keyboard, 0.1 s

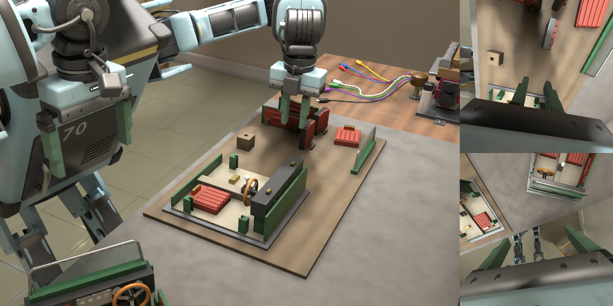R -190 372 624, 0 100 0, -62 0 -78, 110. L 153 493 979, 0 100 -1, 89 0 -45, 31. Base. Camera 609, 1 51 86, 100 -2 0

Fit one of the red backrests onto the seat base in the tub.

L> d12 f3 w19
